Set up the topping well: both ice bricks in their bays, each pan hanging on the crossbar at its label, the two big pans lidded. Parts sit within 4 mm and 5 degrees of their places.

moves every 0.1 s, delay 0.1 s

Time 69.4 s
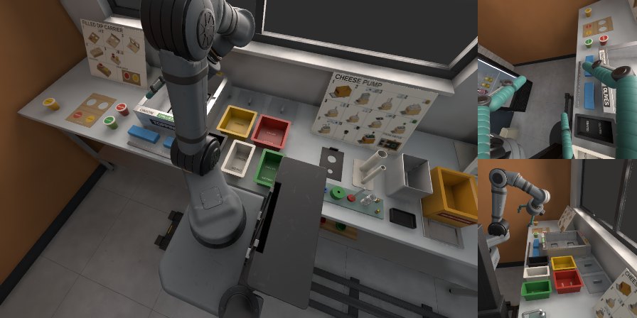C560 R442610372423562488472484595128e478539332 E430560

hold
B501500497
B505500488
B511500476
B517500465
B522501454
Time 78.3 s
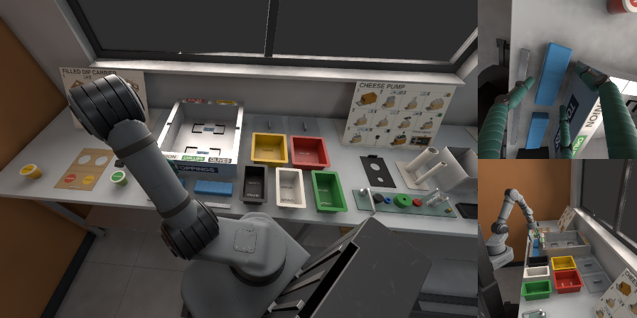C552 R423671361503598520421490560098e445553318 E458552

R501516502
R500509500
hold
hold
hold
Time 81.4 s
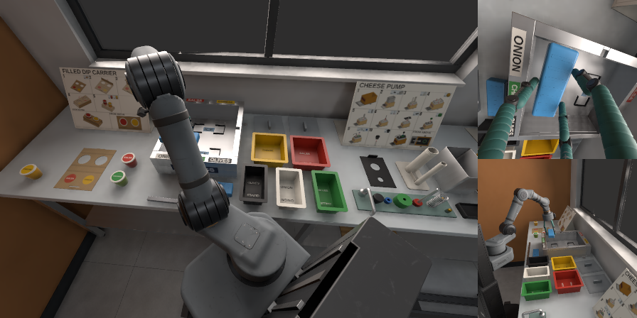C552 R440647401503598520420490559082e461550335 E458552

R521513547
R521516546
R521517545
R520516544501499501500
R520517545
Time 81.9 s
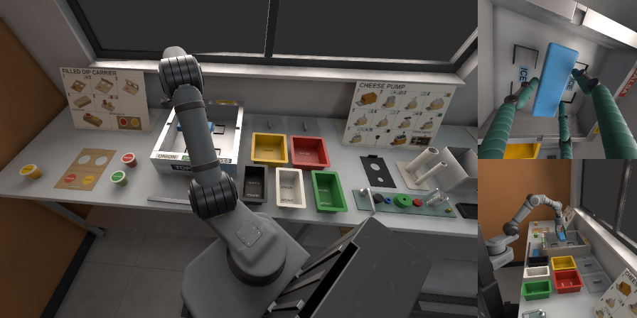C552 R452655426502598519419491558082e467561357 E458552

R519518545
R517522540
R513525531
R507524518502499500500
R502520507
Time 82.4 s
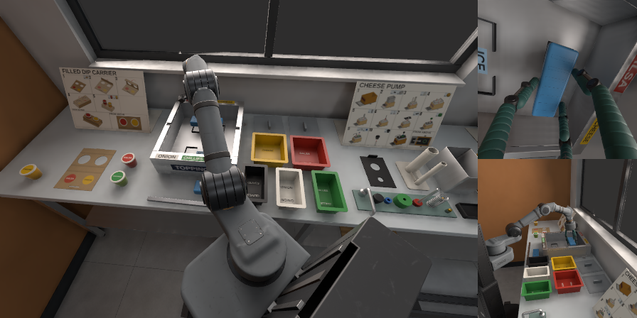C552 R461667446502598518419491558082e473579375 E458552

R499512501
hold
hold
hold
R500499499
R500500499
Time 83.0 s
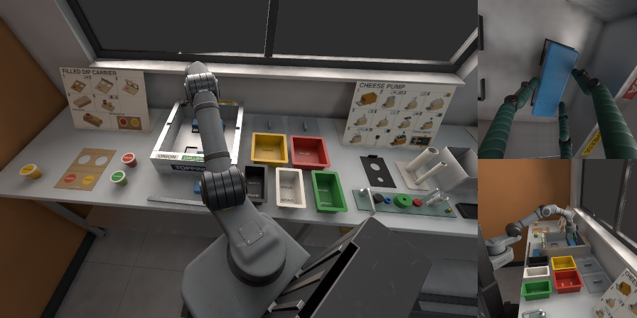C552 R462671447502598520418490557082e473582377 E458552

R500505499
R501510500501500500500
R501512500
R501509499
hold
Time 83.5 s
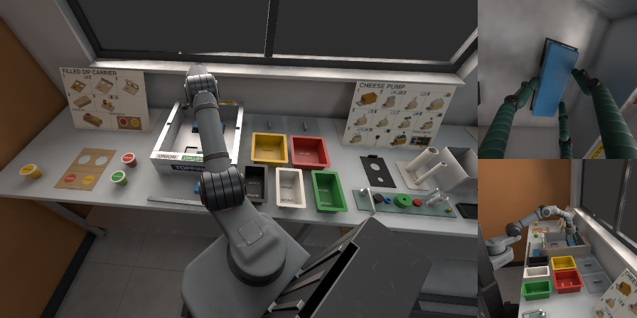C552 R462676447502598521418489557082e473583377 E458552

hold
R500500500
hold
R500501500500500500516
hold
hold
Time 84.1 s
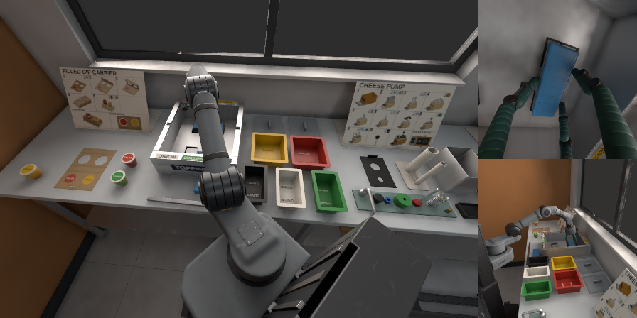C552 R462676447502598521418490557086e473584377 E458552

hold
R500498500
R500487499
R500476498
R499471497
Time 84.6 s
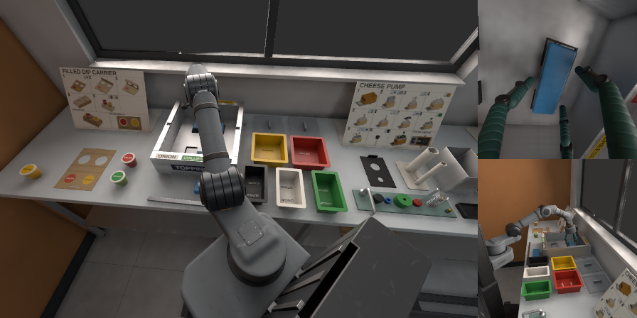C552 R462673446502598521418490557098e473582377 E458552

R500474495500500500497
R501481488499503500500
R503487479499507501500
R504487466498511502500
R506485456498513502500
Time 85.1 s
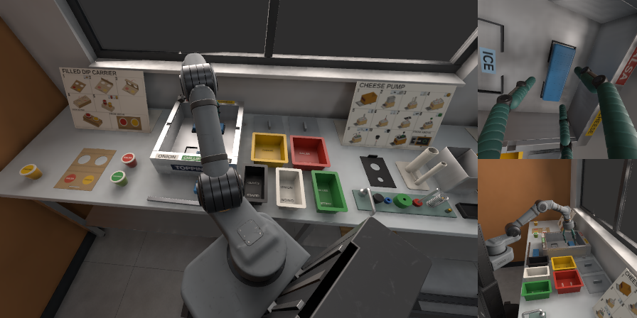C552 R463662439502598520423489562095e473572371 E458552

R507484452498515501500
R506483451497516501500
R506483451497515502500
R507484451497515502500
R508485450497516502500
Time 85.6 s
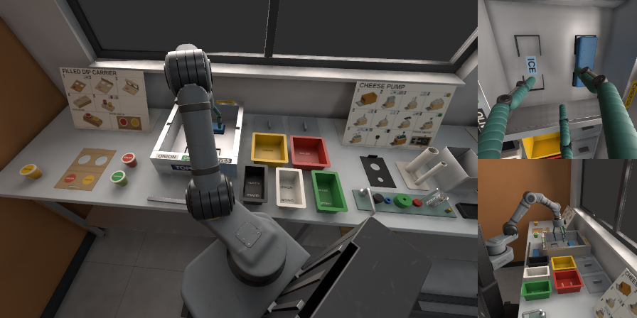C552 R466653413502598518443487581095e473555350 E458552

R507488449496516502500
R507492449496516501500
R507496449497516501500
R507500448497516502500
R507503448496516502500
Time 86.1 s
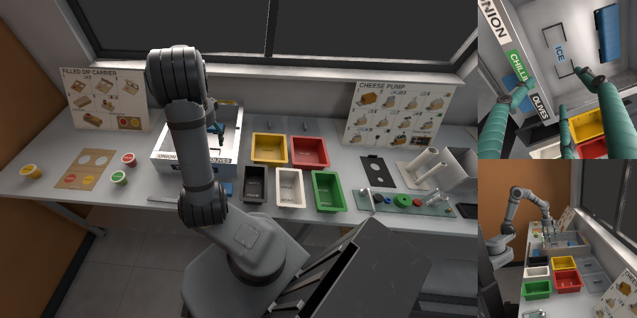C552 R469648386502599514470488595095e475545328 E458552

R507504449496516502500
R507504449497517501500
R506505449497516501500
R506509451497515502500e496497468
R505520462497512501500e493501485
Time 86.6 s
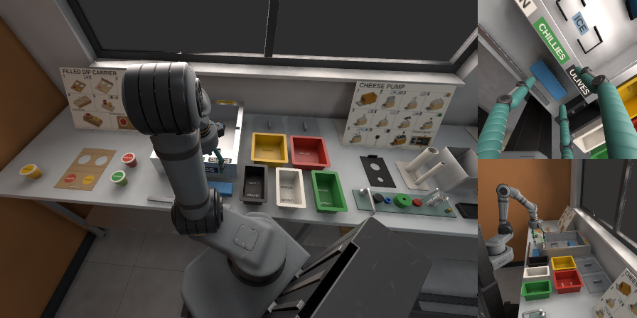C552 R473650358501600509500491600095e475541307 E458552

R504529475498508500500e494504504
R502529488498504500500e497506514
R501522496e498507515
R501512499e499504509
hold
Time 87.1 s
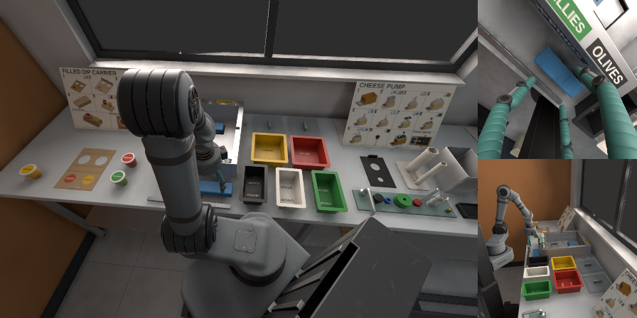C552 R474663348500600506511494599095e473543307 E458552

hold
hold
R493509502
R489519503
R492526503e495515519
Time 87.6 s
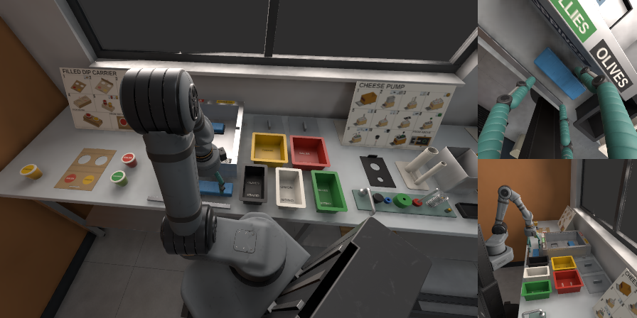C552 R472666349500600507511493599095e472543309 E458552

R497528503e496519515
R500523500e498515513
R501515500e499509509
R501508501e499504504
R500503500e499501500
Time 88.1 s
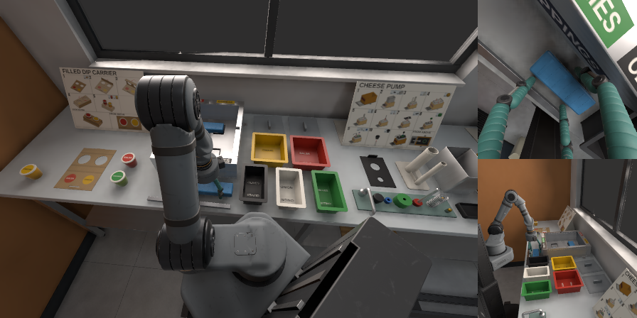C552 R471678350500600506511494599095e471551318 E458552

Re499500499
hold
R500500500500500499460
R500500500500500499460
R500500500500500500460
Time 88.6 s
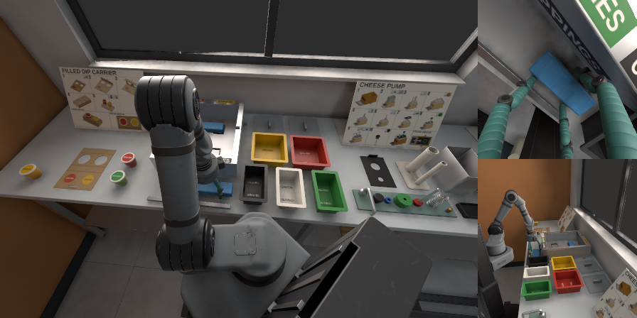C552 R471678350501600507511493599091e471551318 E458552

R500500500500500500460
R500500500500500500460
R500500500500500500490
R500500500500500500490
R500500500500500500490
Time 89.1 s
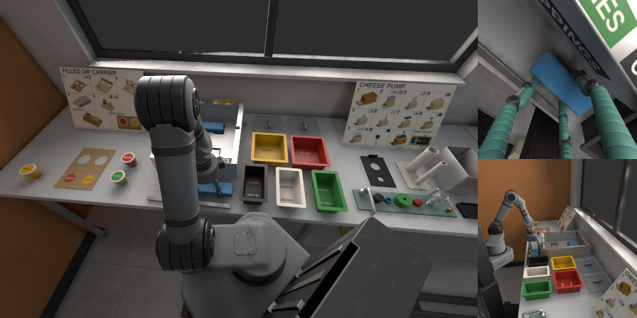C552 R471678350501600507511493599078e471551318 E458552

hold
hold
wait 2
R500488500
R500474500
R500460500
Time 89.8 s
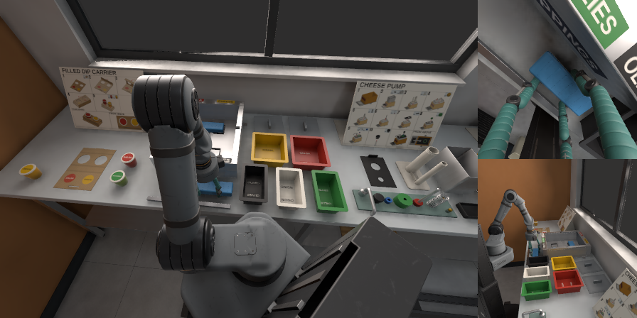C552 R471674350501600507511493599078e471550316 E458552

R500452501
R498450505
R496453510
R492463522
R488473534500500501500
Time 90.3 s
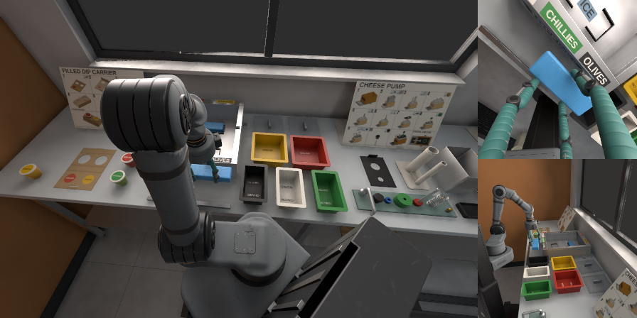C552 R469648355501600507511493599078e471542300 E458552

R485486543
R483496548
R482500548501499501500
R483501548
R484504546
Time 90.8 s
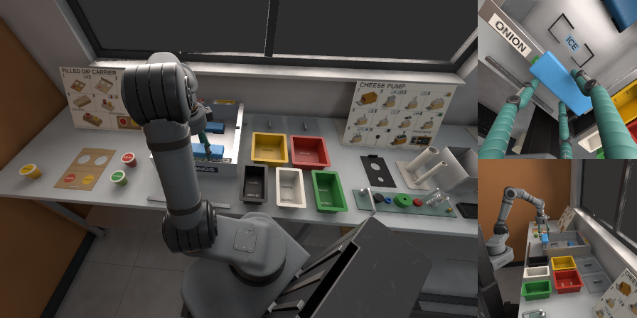C552 R462644377501600506510494599078e469546316 E458552

R485510542
R487522536501499501500
R490534530
R493541522
R495542514
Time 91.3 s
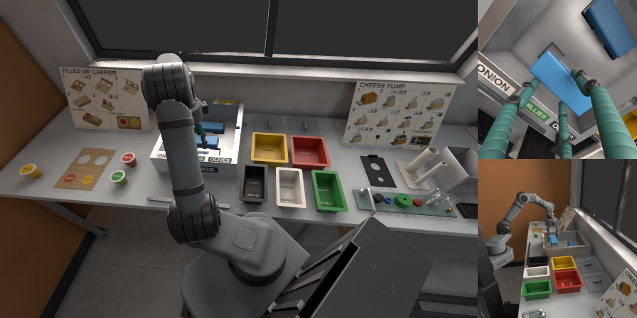C552 R455656396500600505509495599078e465556338 E458552

R497535507
R499524502
R501512499
R501503499
R500499500
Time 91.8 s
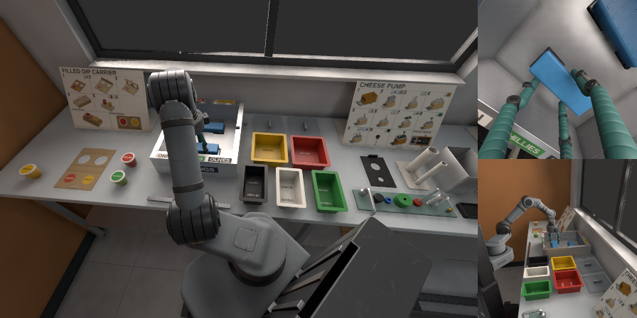C552 R454670399500600506509494599078e463564346 E458552

hold
R500500500
R500506500501500499500
R500511500e496509500
R500512500500500499500
R500509499
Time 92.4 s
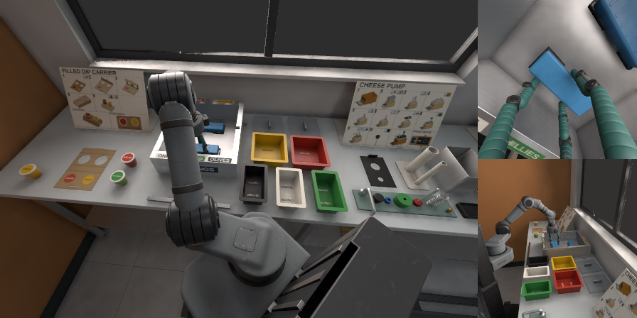C552 R454673399500600507509493599078e462566346 E458552

R501505500
hold
hold
hold
R500501500500500500518
hold
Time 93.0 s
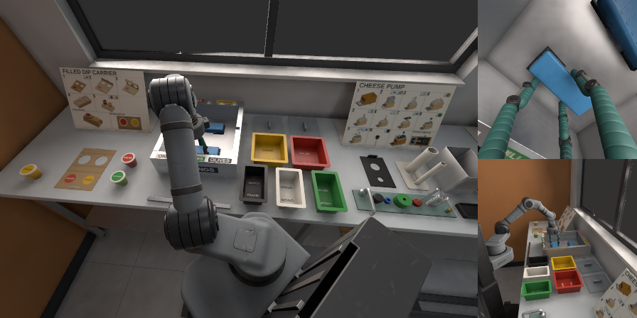C552 R454676399501600507509493599078e462568347 E458552

hold
hold
hold
hold
R500493500
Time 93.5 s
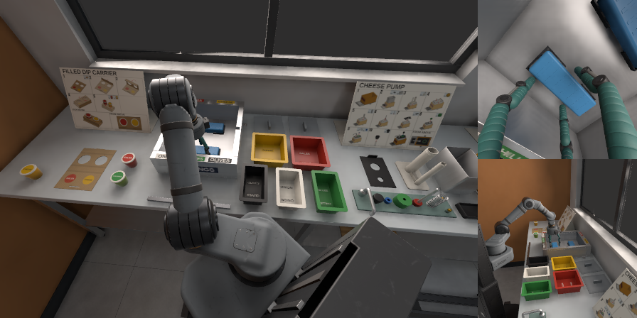C552 R454676399501600507509493599096e462568347 E458552

R500479499
R500466499500500500460
R500458498500500500460
R499455492500500500460
R499457482500500500460
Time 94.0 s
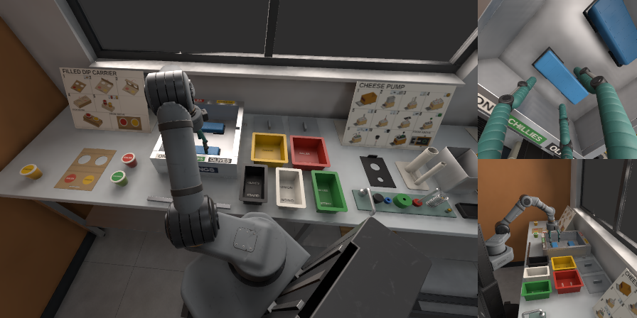C552 R454663399501600507509493599088e463561342 E458552

R498467470
R497482458
R497494449499501499500
R497499446
R497501444499501500500
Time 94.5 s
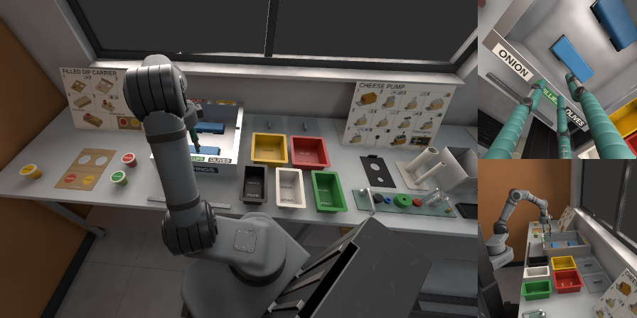C552 R453648381501600508510492599048e464550323 E458552

R498504444499501500500
R498509446
R497517448499501499500
R498525454
R499531459499501499500
